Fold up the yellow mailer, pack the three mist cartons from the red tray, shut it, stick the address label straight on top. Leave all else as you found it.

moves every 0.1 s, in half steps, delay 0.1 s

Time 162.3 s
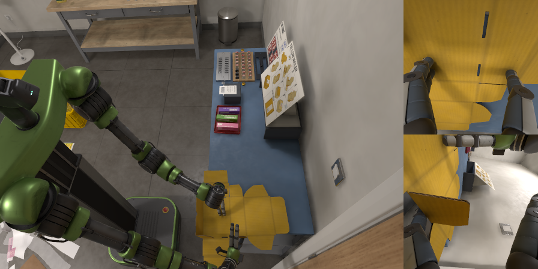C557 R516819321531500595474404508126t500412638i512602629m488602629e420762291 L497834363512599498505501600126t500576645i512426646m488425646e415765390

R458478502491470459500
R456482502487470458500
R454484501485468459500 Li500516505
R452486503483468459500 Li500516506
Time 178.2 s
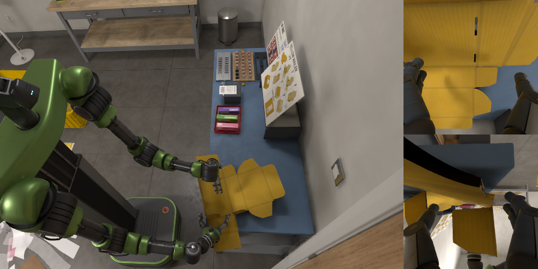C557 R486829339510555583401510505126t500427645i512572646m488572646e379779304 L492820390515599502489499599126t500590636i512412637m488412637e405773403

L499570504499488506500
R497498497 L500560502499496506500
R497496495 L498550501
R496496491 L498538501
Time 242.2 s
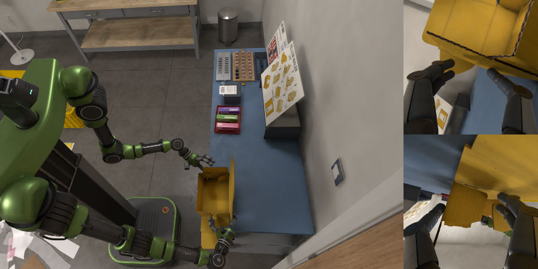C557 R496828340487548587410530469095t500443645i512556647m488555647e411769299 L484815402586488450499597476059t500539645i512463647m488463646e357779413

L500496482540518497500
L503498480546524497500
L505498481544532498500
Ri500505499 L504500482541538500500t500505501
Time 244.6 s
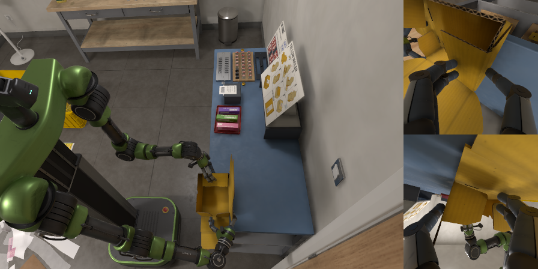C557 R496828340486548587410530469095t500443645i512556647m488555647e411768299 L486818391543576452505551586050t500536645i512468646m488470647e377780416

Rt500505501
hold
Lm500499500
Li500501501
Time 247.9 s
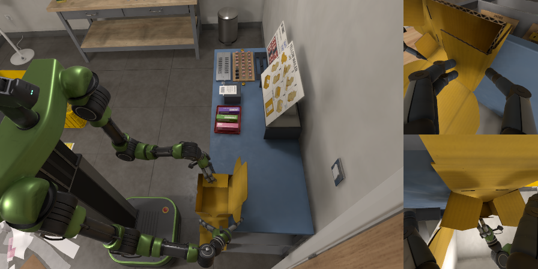C557 R493829337498558582400502496126t500397627i512601630m488602628e394776302 L486818390543576452505551586051t500536645i512466647m488469647e377780416

R472506506
R476506507500502502500i500503497
R478506507
R482504508500504500500
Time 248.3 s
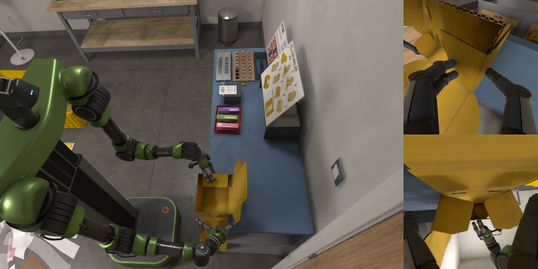C557 R489830337499558581400500498126t500397627i512602630m488602628e389777303 L486818390543576452505551586051t500535645i512466647m488469647e377780416

R484504508
R486504507
R492504506500502500500
R496504507
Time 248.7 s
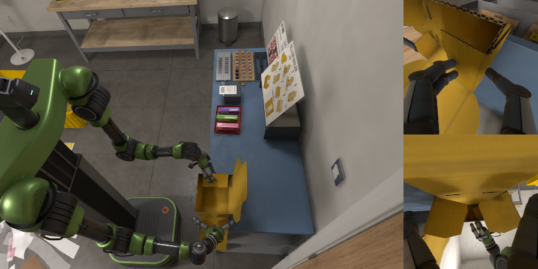C557 R486830339500558581400500500126t500397627i512601630m488602628e385778304 L486818390543576452505551586051t500535645i512466647m488469647e377780416

R501504506
R503504507
hold
hold
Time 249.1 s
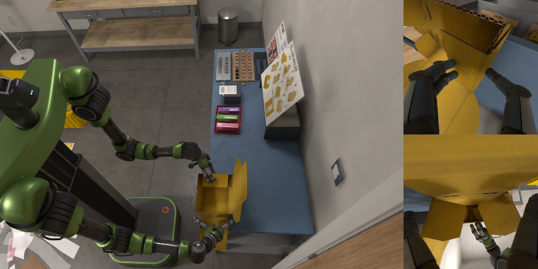C557 R486831340500558581400500500126t500397627i512601630m488602628e385778304 L486818390543576452505551586051t500535645i512466647m488469647e377780416

R500500500
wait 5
R499500498
hold
hold
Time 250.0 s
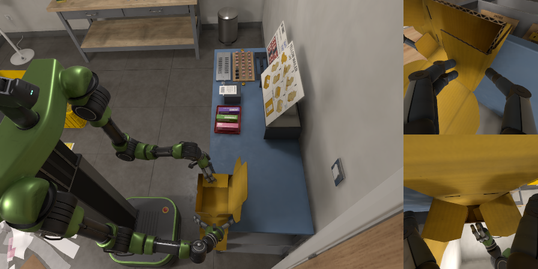C557 R487832340500558581400500500126t500397627i512601630m488602628e385778304 L486818390543576452505551586051t500535645i512465647m488469647e377780416

R498498500
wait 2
R492498508506504499500
R488496518510508500500
R486496523510508500500
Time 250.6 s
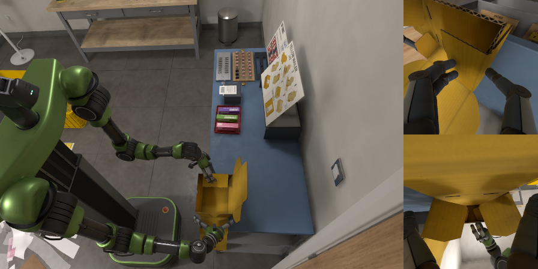C557 R487831340501558582400500501126t500397627i512601630m488602628e385778304 L486818390543576452505551586051t500535645i512465647m488469647e377780416

R492496525506504499500
R497498520
R500500516
R499500512
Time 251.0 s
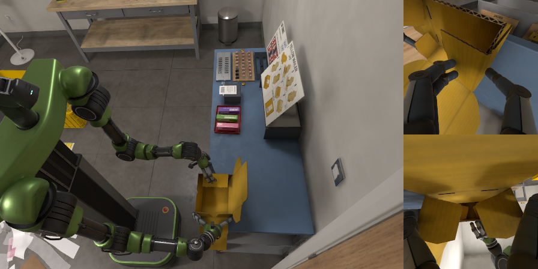C557 R485831344503554584400500504126t500397627i512601630m488602628e382779305 L486818390543576452505551586051t500535645i512465647m488469647e377780416

hold
hold
hold
Ri500491504
R498498501i500487507
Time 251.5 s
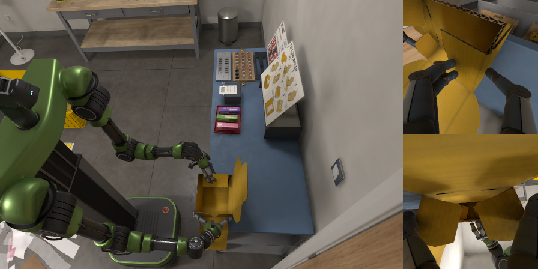C557 R485831345504554584400500504126t500396626i512601630m488603628e382779305 L486818390543576452505551586051t500536645i512466647m488469647e377780415

hold
Ri500492504
Rt500507506i500500499m500494505
hold
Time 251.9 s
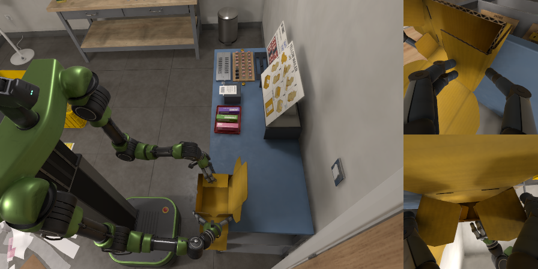C557 R485831345504554584400500505126t500396626i512588638m488603628e382779305 L486818390543576452505551586051t500536645i512466647m488469647e377780415

R498498500m500495504
R498498500
R499496498t500505504i500501500m500496503
R499496498
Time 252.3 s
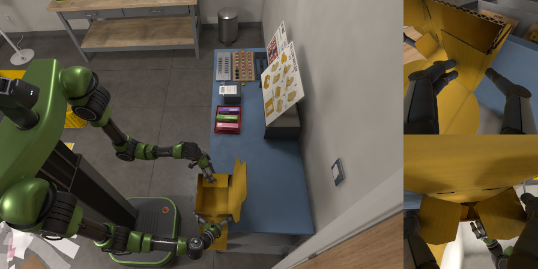C557 R485831345504554584400500505126t500399629i512590636m488600631e382779305 L486818390543577452505551586051t500536645i512466647m488469647e377780415

R499496496
R501496496
R501494496500498500500i500499500m500497502
R501494496m500496502
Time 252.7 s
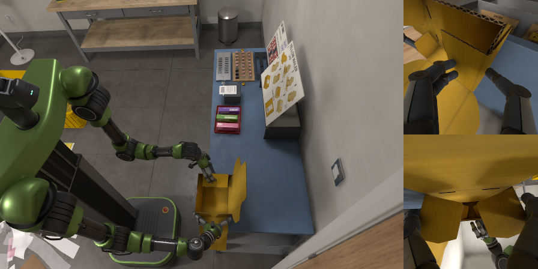C557 R485830344503554584400500504126t500401630i512590636m488599631e382779305 L486818390543576452505551586051t500535645i512466647m488469647e377780416

R501496496t500502501
R501496496m500497502
R501496496t500502501i500499501
Rt500503502m500497502
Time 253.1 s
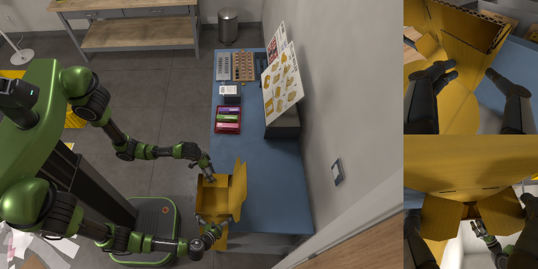C557 R486830343503554584400500503126t500402631i512589636m488597632e383779305 L486818390543576452505551586051t500535645i512465647m488469647e377780416

Ri500498501m500496503
Ri500498501m500495503
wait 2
Rt500491494i500494506m500492507
Rt500490493
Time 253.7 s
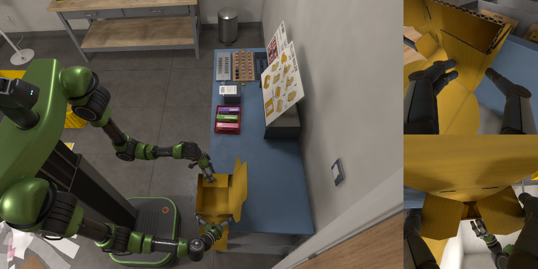C557 R486830343503554584400500503126t500403631i512587637m488596633e383779305 L486818390543576452505551586051t500535645i512465647m488469647e377780416

Rt500490491i500497504
Rt500497497i500501500
Rt500501501i500503499
Rt500503503i500502499
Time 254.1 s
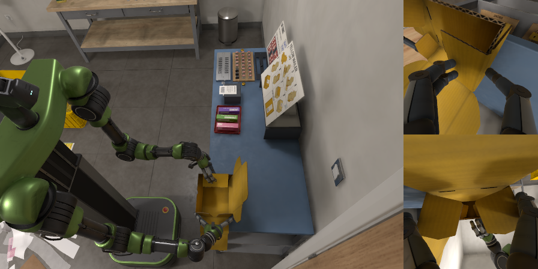C557 R486830343502554584400500503126t500393624i512586641m488595635e383778304 L486818390543577452505551586051t500536645i512465647m488469647e377780415

hold
Ri500499500
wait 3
Rt500520515m500501500
Rt500523517m500494505
Rt500520513m500487508
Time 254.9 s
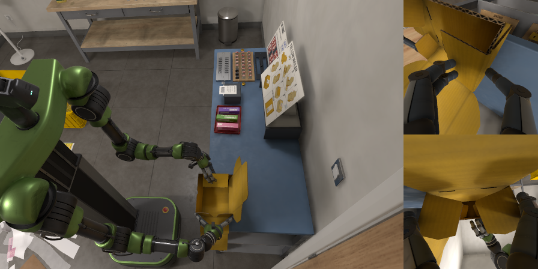C557 R486830343502554584400500503126t500400629i512586641m488596634e384778304 L486818390543577452505551586051t500536645i512465647m488469647e377780415

Rt500526514m500486509
R497502505t500529513
Rt500528512
Rt500529510
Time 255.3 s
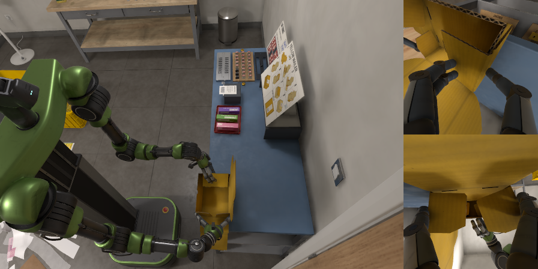C557 R486829342504554584400501504126t500416641i512586641m488595635e383779304 L486818390543577453505550586052t500537645i512466647m488469647e377780415

Rt500527509
Rt500515505
Rt500475490
Rm500495503
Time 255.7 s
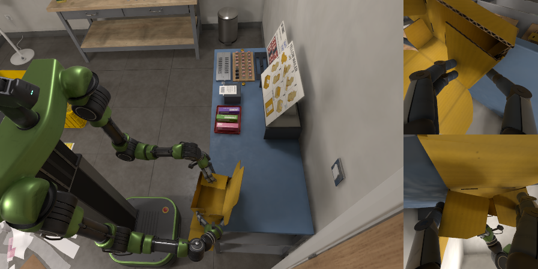C557 R486830343503554584400500504126t500443651i512586641m488586641e383779305 L486819390543577453505550586052t500536645i512467647m488469647e377780415

Rt500472486m500494503
Rt500492496m500493504
Rt500502501m500493503
Rt500507504m500493503
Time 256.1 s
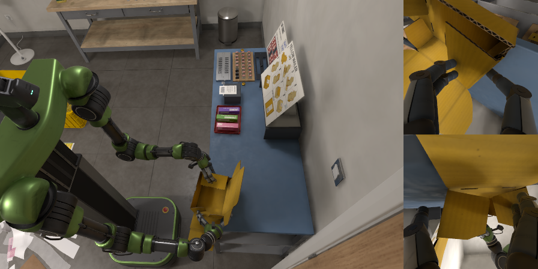C557 R486830343503554584400500503126t500412639i512586641m488581644e383779305 L486819390543577453505550586051t500536645i512466647m488469647e377780416

Rm500495502
hold
hold
R492500480t500513503i500485506m500490501
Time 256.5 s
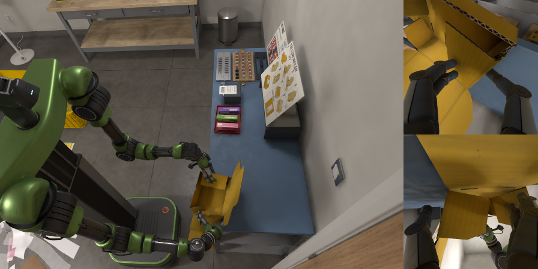C557 R486830343503554584400500503126t500419643i512586641m488576646e383779305 L486819390543577452505550586051t500536645i512466647m488469647e377780415

R487498458t500516503i500481506m500486500
R477494439t500511502
R472486436t500511500i500490501m500490499
R469480449510504500500t500511500i500487501m500489500
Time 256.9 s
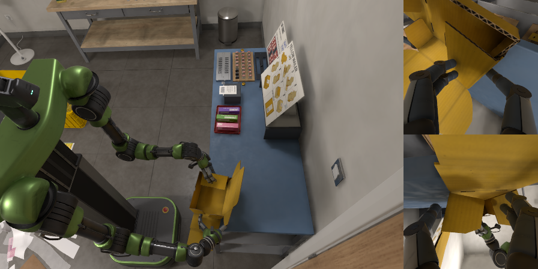C557 R484829336503554584400500504114t500433646i512568646m488562647e382779304 L486819390543577452505550586051t500536645i512466647m488469647e377780415

R470474470518510502500t500511500i500488500m500488500
R471472485526514502500t500511500i500488500m500495500
R471472491528516503500t500505500i500489500m500495500
R476470496528516503500t500504500i500495500m500496500
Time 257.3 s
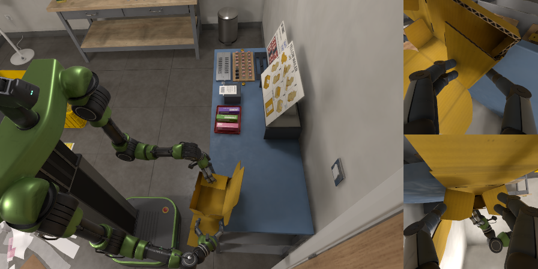C557 R479825331507545589400498509088t500447646i512554647m488551647e377779304 L486819390543577452505550586051t500536645i512466647m488469647e377780415

R481468502526516502500t500504500i500495500
R486466507524514502500i500498500
R487466511524512502500t500511500i500492500m500492500
R489464512522512501500t500502500i500498500m500498500
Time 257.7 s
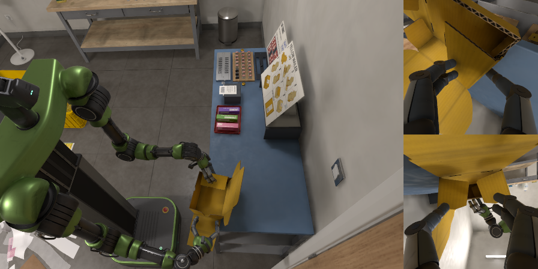C557 R477820331515532594402495517079t500452646i512548647m488547647e371780305 L486819390543577452505551586051t500536645i512466647m488469647e377780415

R489466514522512503500t500499500m500501500
R493470519520510503500i500502500
R496478524516508502500
R501484531514508501500
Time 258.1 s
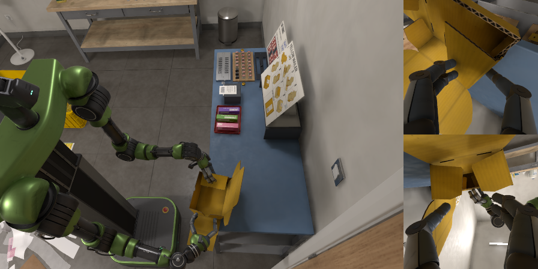C557 R475814334521520596403491523076t500453646i512546647m488546647e366780306 L486819390543577452505551586051t500536645i512466647m488469647e377780415

R503488532512508501500
R505494532
R505498530506504499500
R504502528
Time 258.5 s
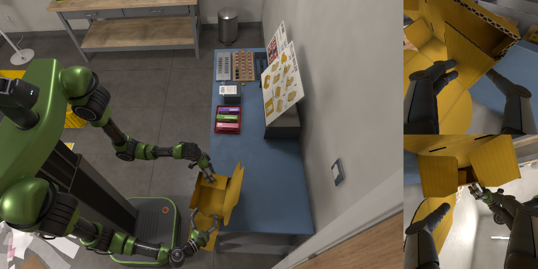C557 R476812339524515596404489526077t500452646i512547647m488546647e364780307 L486819390543577452505551586051t500536645i512466647m488469647e377780415

R505504524
R502504517
hold
hold
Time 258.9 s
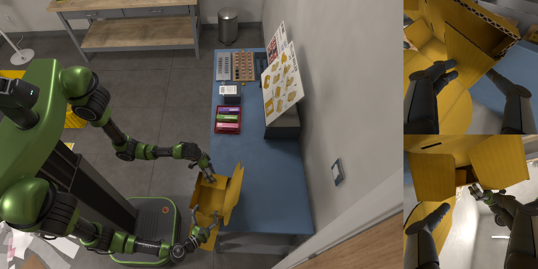C557 R477813343525513596404489527077t500452646i512547647m488546647e364780306 L486819390543577452505551586051t500536645i512466647m488469647e377780415

hold
R496504499500500502500
R494508499
R494512499
R494510501
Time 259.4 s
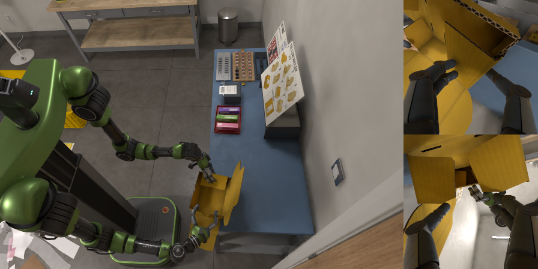C557 R477814343525514596404488527077t500452646i512547647m488546647e364780306 L486819390543577452505551586051t500536645i512466647m488469647e377780415

R496508501
R498506500t500499500
hold
hold
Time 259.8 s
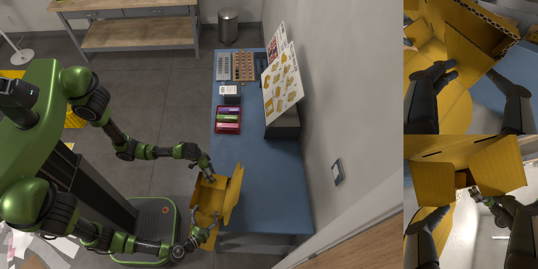C557 R477815343525514596404488527077t500452646i512547647m488546647e364780306 L486819390543577452505551586051t500536645i512466647m488469647e377780415

Rt500499499
hold
R498502501501500502500
hold
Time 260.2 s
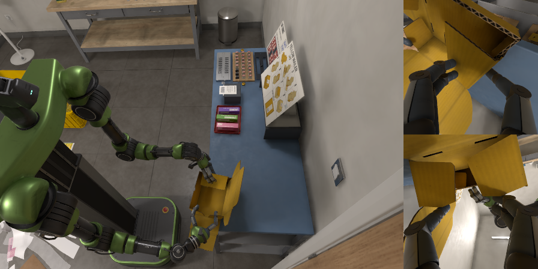C557 R477815343525514596404489527077t500452645i512547647m488546647e364780306 L486819390543577452505551586051t500536645i512466647m488469647e377780415

hold
hold
Rt500509501i500492500m500492500
R498504500t500513501i500488500m500488500
Rt500513500i500488500m500488500
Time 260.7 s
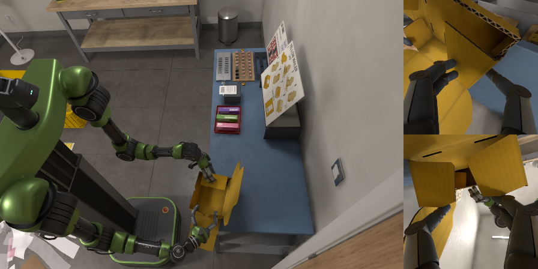C557 R477815343525513596404488527071t500456645i512544647m488543647e364780306 L486819390543577452505551586051t500536645i512466647m488469647e377780415

R498504500t500506500i500496500m500496500
R498504500501500504500t500517496i500486498m500487498
R498504500t500526492i500478495m500479495
R498504500501500504500t500523493
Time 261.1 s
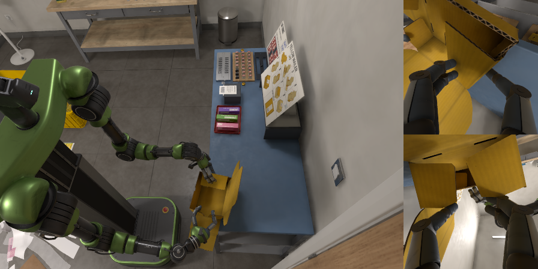C557 R477816343525513596405487527042t500472644i512532646m488530646e364780306 L486819390543577452505551586051t500536645i512466647m488469647e377780415

R498504500501500504500t500489503i500506502m500507502
Ri500515504
Ri500518504
R498500500t500489502i500513502 L498498500
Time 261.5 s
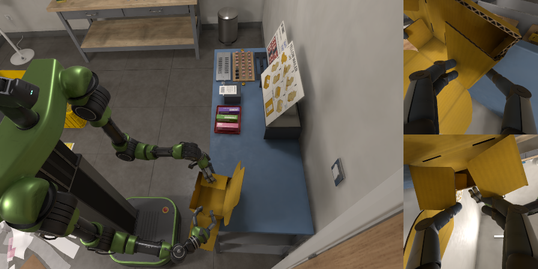C557 R477816343525513596405484526039t500474644i512529647m488529646e365780306 L486819390543577452505551586051t500536645i512466647m488469647e377780415

Rt500490501i500509500
Rt500491501
R500502500t500491501 L500500500
Rt500492501i500501500
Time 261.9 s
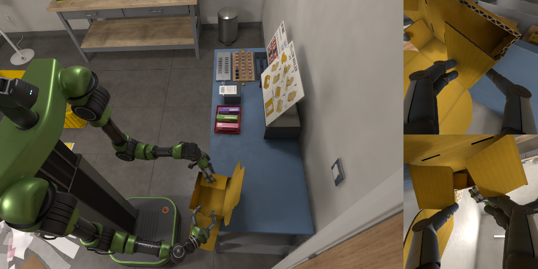C557 R477815343525513596405485527050t500468645i512539647m488532647e365780306 L486819390543577452505551586051t500536645i512466647m488469647e377780415

Ri500499500
R500508500t500493501i500497500 L500502500
R501512502i500496500 L500504500
R501514502i500496500 L502504500502500500500
R501514502499500504500i500495500
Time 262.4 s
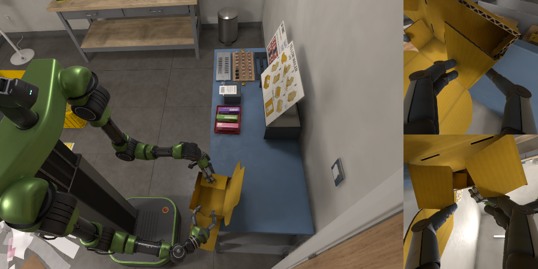C557 R477815343525513596405485527052t500466646i512537647m488532647e365780306 L486819390543577452505551586051t500536645i512466647m488469647e377780415

Ri500495499
hold
Rt500493500i500497499
Ri500497500
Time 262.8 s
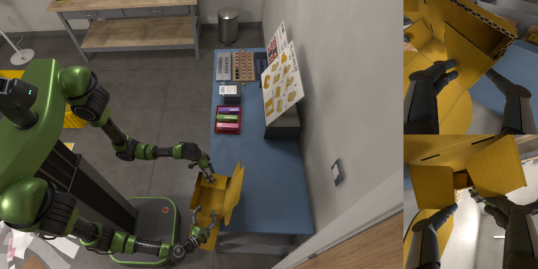C557 R477816343525514596405486527049t500467646i512533646m488532647e365780306 L486819390543577453505550586051t500535645i512466647m488469647e377780415

R500510500t500487500i500503500m500506500
R500502500t500476499i500514500m500514500
R500494500t500464497i500526499m500521500
R502490500t500462495i500529498m500519500
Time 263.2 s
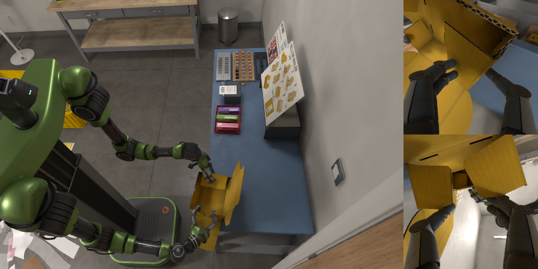C557 R477815343525514596405485527067t500456646i512540647m488541647e365780306 L486819390543577453505550586051t500535645i512466647m488469647e377780415

R500488500t500472494i500515499
R500492500502500500500i500503500 L498500500
R500494500501498496500t500495498i500497501
R500498500499498494500t500504502
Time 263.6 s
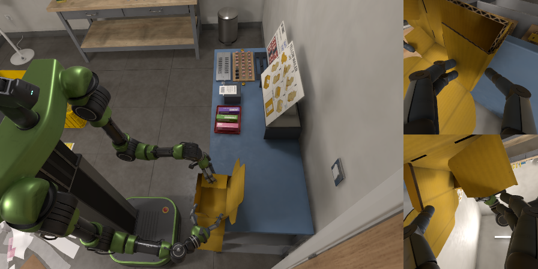C557 R477814343525514596405485527117t500423640i512559646m488556647e364780306 L486819390543577453505550586050t500535645i512466647m488469647e377780415

R500500498499498494500t500515505
R500502498499498494500t500517505
R500502498499498494500t500513503
R500502498497498493500t500507501
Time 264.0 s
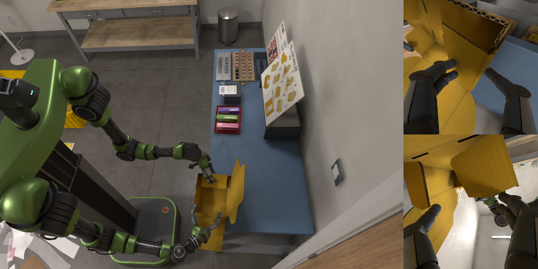C557 R477814343524513596404488526102t500437645i512557646m488556647e365780306 L486819390543577453505550586050t500535645i512466647m488469647e377780415

R500502498497498493500
R500502500
R500504500
R498506501
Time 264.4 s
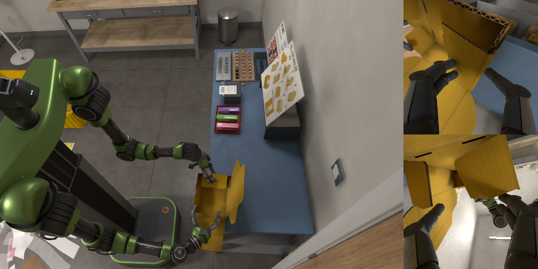C557 R478815343523514596403491525098t500442645i512557646m488556647e366780306 L486819390543577453505550586050t500535645i512466647m488469647e377780415

R498508500
R498508500
R498508500
hold
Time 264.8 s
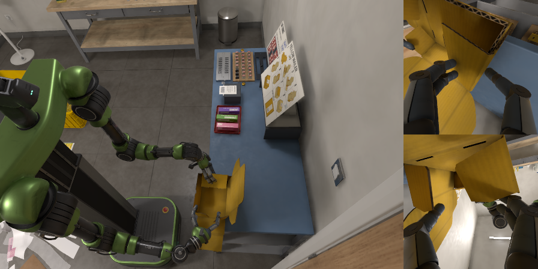C557 R478816343523514596403492525098t500442645i512557646m488556647e366780306 L486819390543577453505550586050t500535645i512466647m488469647e377780415

R498506501
hold
hold
R496494499
R496484499t500500501
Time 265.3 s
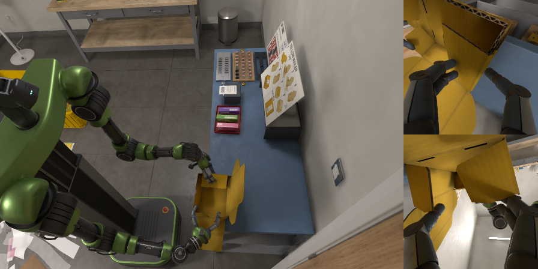C557 R478816343524514596403493525098t500442645i512557646m488556647e367780306 L486819390543577453505550586050t500535645i512466647m488469647e377780415

R495474495
R495472488
R494478466
R493486445t500500499
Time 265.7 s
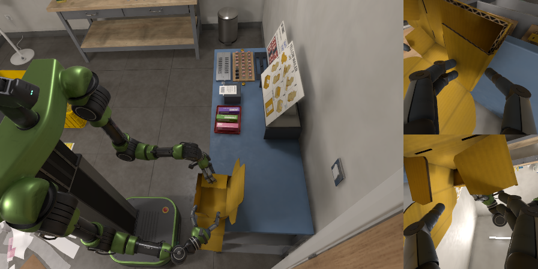C557 R477813341523514596403492525098t500442646i512557646m488556647e365780306 L486819390543577453505550586050t500535645i512466647m488469647e377780415

R493492426
R493496424
R495498445
hold
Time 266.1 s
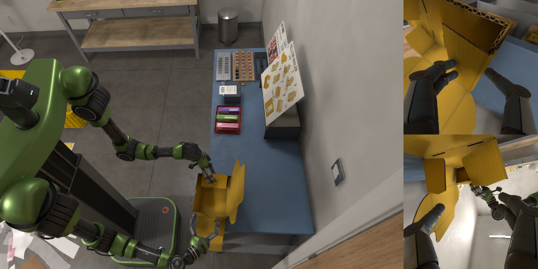C557 R476811330524514596403492525098t500442645i512557646m488556647e366780306 L486819390543577453505550586050t500535645i512466647m488469647e377780415

hold
hold
hold
Rt500496503i500482501m500505501
Rt500489500i500479501m500513498
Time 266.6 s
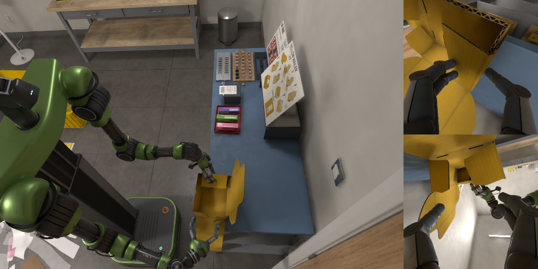C557 R476812328523514596403492525098t500442645i512557646m488556647e367780306 L486819390543577453505550586050t500535645i512466647m488469647e377780415

Rt500481495i500480500m500520494
Rt500476491i500487499m500520493
Rt500480492m500519492
Rt500486494m500514494
